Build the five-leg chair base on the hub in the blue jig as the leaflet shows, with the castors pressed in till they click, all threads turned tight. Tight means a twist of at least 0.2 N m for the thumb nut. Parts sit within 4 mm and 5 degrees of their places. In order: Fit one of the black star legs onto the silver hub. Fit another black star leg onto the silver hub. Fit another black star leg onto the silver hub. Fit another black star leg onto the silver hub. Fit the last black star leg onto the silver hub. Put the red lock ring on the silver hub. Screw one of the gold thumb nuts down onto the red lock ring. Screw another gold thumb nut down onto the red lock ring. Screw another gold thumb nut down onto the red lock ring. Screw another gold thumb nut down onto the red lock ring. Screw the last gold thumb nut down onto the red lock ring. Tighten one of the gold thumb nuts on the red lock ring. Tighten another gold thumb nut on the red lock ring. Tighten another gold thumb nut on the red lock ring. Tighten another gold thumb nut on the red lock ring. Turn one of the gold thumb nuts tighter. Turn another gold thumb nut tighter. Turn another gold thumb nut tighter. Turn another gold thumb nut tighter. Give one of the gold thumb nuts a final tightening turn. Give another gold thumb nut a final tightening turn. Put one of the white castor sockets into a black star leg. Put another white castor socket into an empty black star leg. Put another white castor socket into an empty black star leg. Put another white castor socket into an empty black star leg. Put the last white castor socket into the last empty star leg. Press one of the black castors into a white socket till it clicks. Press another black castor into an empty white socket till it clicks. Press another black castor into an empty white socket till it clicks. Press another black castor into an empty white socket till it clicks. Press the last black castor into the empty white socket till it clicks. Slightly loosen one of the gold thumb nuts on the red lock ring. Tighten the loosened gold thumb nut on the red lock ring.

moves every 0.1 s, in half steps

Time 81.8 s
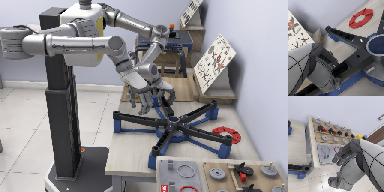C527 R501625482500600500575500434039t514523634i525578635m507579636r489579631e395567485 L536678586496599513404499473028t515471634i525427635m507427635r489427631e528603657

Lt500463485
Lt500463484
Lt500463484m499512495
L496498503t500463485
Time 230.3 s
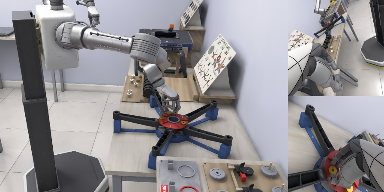C527 R541678568499600499594500467027t515529634i526572636m507572635r489544571e503576508 L411625779500600500447500585004t517464622i519434624m507453580r489457571e335552752

R500498496503386499500
R498498495504388500500
R497500496504402500500e470462476
R499502497505422498500
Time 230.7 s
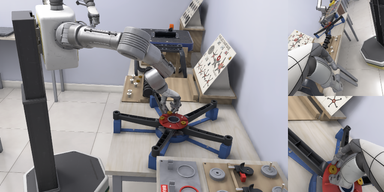C527 R541678568500600498590501544027t515529634i526572636m507572635r489544571e494568498 L411625779500600500447500585004t517464622i519434624m507453580r489457571e335552752

R504506497505452498500
R504508497
R499508497
hold
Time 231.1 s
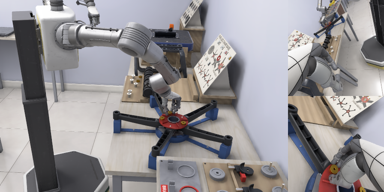C527 R541680568500600500578500562026t515530634i526572636m507572635r489544571e494566500 L411625779500600500447500585004t517464622i519434624m507453580r489457571e335553752

R498500499
hold
Ri500498500
R499498497500502500500t500503500i500494499m500496500
R499498497500504500500t501504500
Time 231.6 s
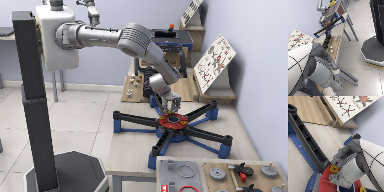C527 R541680568500600500579500561023t515531634i526569635m507570635r489544571e494567500 L411625779500600500447500585004t517464622i519434624m507453580r489457571e335553752

R498498499500506500500i500497500m500496500
R498500499500508500500t500499500i499500500m500496500
R498500499500512500500t500501500i499499500m499500500
R496500498500516500500t500506499i499496499m499498499r500500499
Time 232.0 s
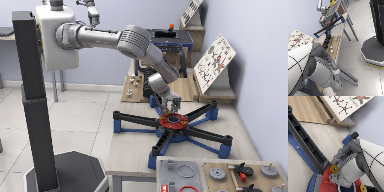C527 R541680568500600500583500555021t515532634i526569636m507569635r489544571e494568499 L411625779500600500447500585004t517464622i519434624m507453580r489457571e335553752

R496500498500530500500t501510497i499494498m500496498r500500497
R498500499500548500500t500505499i499496499m500498499
R498500499500574500500t500505499i499495499m500497499r500500497
R500498500498598499500t500507498r500500497e538538535
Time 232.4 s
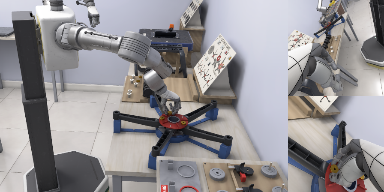C527 R541680568499600501599500514018t516533634i526569636m507567635r489544568e494573498 L411625779500600500447500585004t517464622i519434624m507453580r489457571e335553752

R500498500498610499500t500509498i499494498m500497499r500500497
R500500500498612499500t500510497i499493498m500497499r500500497
R500500500498614499500t501512497m500497499r500501497
R500498500497614501500t501514496m500497499r500501497e552546579
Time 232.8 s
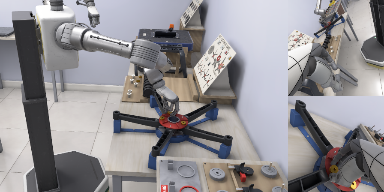C527 R541680568500600501577501436017t516533634i526567635m507566634r489544564e504583510 L411625779500600500447500585004t517464622i519434624m507453580r489457571e335552752

R500498500497614501500t501514496r500501497
R500500500497612501500t501515496i499493498m500496499
R501500498497614501500t501515496r500501498
R501500498499612502500t501514496e520534547
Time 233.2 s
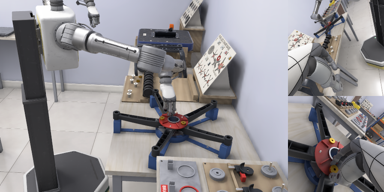C527 R541680568500600500503500400017t516533634i526567635m507566635r489545561e511592522 L411625779500600500447500585004t517464622i519434624m507453580r489457571e335553752

R502500496499614502500t501515496r500501499e516520541
R502500496499614502500t501514496i498493498e512510532
R502500496500614500500t501515495
R502500496500614500500t501515496
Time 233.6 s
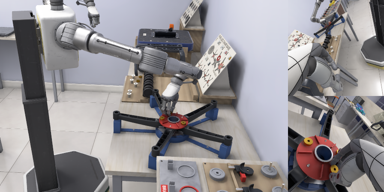C527 R541680569500600499428499431017t516534634i526567635m507566635r489546560e513596528 L411625779500600500447500585004t517464622i519434624m507453580r489457571e335552752

R502500496502614501500t501514496
R501500494503612499500t501514496e482522467
R501500494501614498500t501514496
R501500494501614498500t501514496
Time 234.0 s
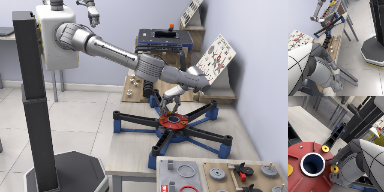C527 R541680569499600499400500508017t516534634i526567635m507566635r489546560e509601521 L411625779500600500447500585004t517464622i519434624m507453580r489457571e335552752

R499500493503614499500t501514496
R498500495503614499500t501514496
R498500495503614499500t501514496
R498500495503614499500t501514496
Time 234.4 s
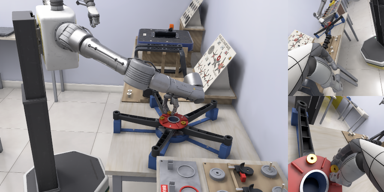C527 R542680568499600499439500579017t516534634i526567635m507567635r489546560e499602505 L411625779500600500447500585004t517464622i519434624m507453580r489457571e335552752

R498500495504614497500t501514496
R498500495502614496500t501513496
R497500496501612498500t500513496
R497500496501606498500t500513496
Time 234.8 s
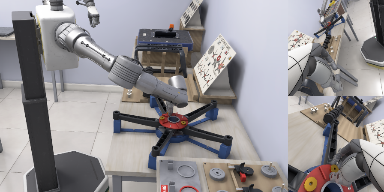C527 R541680568499600499517501598017t516535634i526568636m507567635r489546560e486594491 L411625779500600500447500585004t517464622i519434624m507453580r489457571e335552752

R497500496504590497500t500513496
R496500498504568497500t500513496i498491497
R496500498501540498500t500512496e512454511
R498500499501516498500t500512496
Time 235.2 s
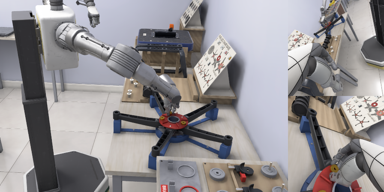C527 R541680568500600500556500583017t516534634i526568635m507567635r489546560e485583489 L411625779500600500447500585004t517464622i519434624m507453580r489457571e335552752

Rt500512496
Rt500511497i499493498m500496499
Rt500512497m500496498
R497498496t500506499i499496499m500498499
Rt500499500i499500500m500499500
R499496497m500501500
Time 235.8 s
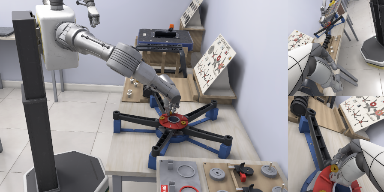C527 R541680568500600500557500582018t516534634i526569636m507568635r489546560e485582489 L411625779500600500447500585004t517464622i519434624m507453580r489457571e335552752

R499492497t500499500i500501500
R498490499500484500500t500499500
R498486499500456500500t500498500i500501500m500501500
R499488497500428500500t500498500i500502500m500502500
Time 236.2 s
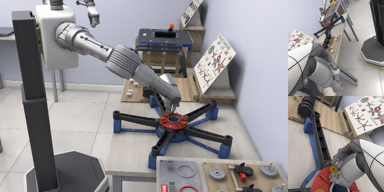C527 R541678568500600500544500590022t516532634i526570636m507570636r489546560e484585488 L411625779500600500447500585004t517464622i519434624m507453580r489457571e335552752

R501494498500404500500i500502499
R502498501502390501500i500501499m500501499
R502500501502388501500t500499500m500501500r500499504
R502500501500386500500r500499506
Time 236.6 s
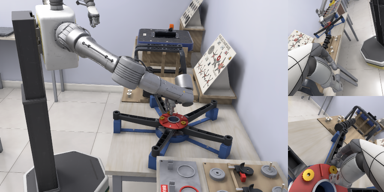C527 R541678568500600501469499595025t515531634i526572635m507571635r489546561e491597495 L411625779500600500447500585004t517464622i519434624m507453580r489457571e335552752

R500498500498386499500t500499500r500499506
R499496502497386501500t500499500r500499506
R499496502496386500500r500499505
R501498503496386500500
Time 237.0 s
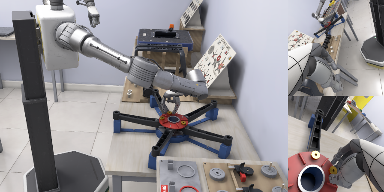C527 R541678568500600503408499540026t515530634i526572635m507572635r489544569e504601512 L411625779500600500447500585004t517464622i519434624m507453580r489457571e335552752

R502498501494386499500
R500498500494386499500
R500498500496386498500
R500498500496386498500
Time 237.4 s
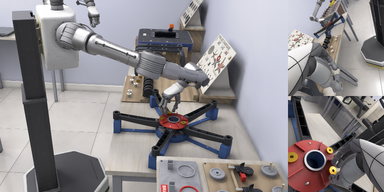C527 R541678568499600502409500458026t515530634i526572635m507572635r489544571e511598524 L411625779500600500447500585004t517464622i519434624m507453580r489457571e335552752

R500498500496386498500
R501498498496386498500
R499498497497386496500
R499496497497386496500
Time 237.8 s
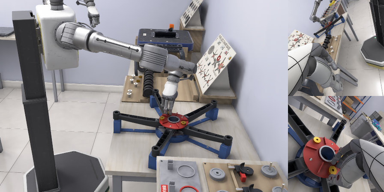C527 R541678568499600500472500404026t515530634i526572635m507572635r489544571e513591526 L411625779500600500447500585004t517464622i519434624m507453580r489457571e335552752

R501496498499386497500
R501498498499388497500
R499498497499388497500
R499498497501386498500
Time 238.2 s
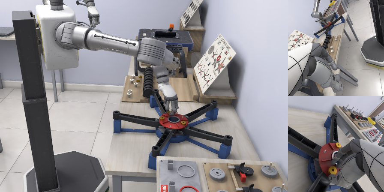C527 R541678568500600499553500415026t515530634i526572635m507572635r489544571e510583519 L411625779500600500447500585004t517464622i519434624m507453580r489457571e335552752

R499498497501386498500
R499498497501386498500
R497496496503386499500
R497496496503386499500
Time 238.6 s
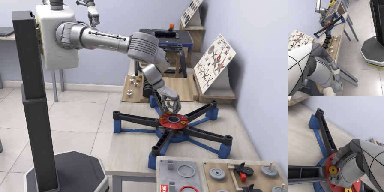C527 R541678568500600499599500483026t515530634i526572635m507572635r489544571e500575505 L411625779500600500447500585004t517464622i519434624m507453580r489457571e335552752

R497498496503386499500
R499500497504398500500
R499502497504418500500e491462500
R502504496504448500500
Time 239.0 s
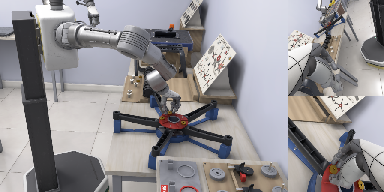C527 R540679568500600498584501554026t515530634i526572635m507572635r489544571e494567499 L411625779500600500447500585004t517464622i519434624m507453580r489457571e335552752

R503508499504478500500
R501508498
hold
hold
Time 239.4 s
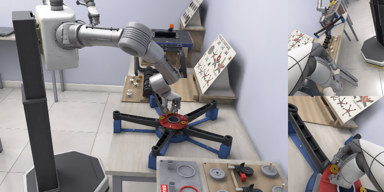C527 R541680568500600500578500562026t515530634i526572635m507572635r489544571e495566500 L411625779500600500447500585004t517464622i519434624m507453580r489457571e335552752

hold
R498500499t500498501i499501501
R498500499500502500500t500502501i499498501m500496500
R499500497501504498500t501503500i500496500m500495500
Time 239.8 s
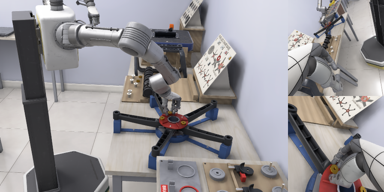C527 R541680568500600500579500561024t515530635i525572636m507570635r489544571e495566500 L411625779500600500447500585004t517464622i519434624m507453580r489457571e335552752

R499500497501506498500t501505500i500494500m500495500
R498500499500508500500t501506500i500494500m500495500
R498500499500512500500i500499500m500499500
R498502499500520500500t500503499i499497499m500497499
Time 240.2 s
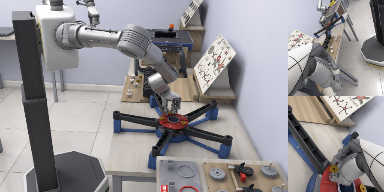C527 R541680568500600500582500557019t516533635i526568636m507567636r489544571e494568499 L411625779500600500447500585004t517464622i519434624m507453580r489457571e335552752

R496502498500534500500t501509497i499495498m500495498r500500498
R498502499500552500500t501514495i499492497m500492496r500500497
R498502499500580500500t501514495r500500497
R497500501500602500500t501515496i499491498m500492497r500500497
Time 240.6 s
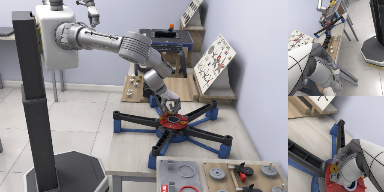C527 R541680568499600500598501520017t516534634i526568635m507566635r489544568e495573499 L411625779500600500447500585004t517464622i519434624m507453580r489457571e335552752

R499500502499610497500t501515496r500500497e553548557
R499500502498612499500t501515496i498492498r500500497
R499500502498614499500t501515496m499494498r500500497
R501500503497614501500t501516496r500501497
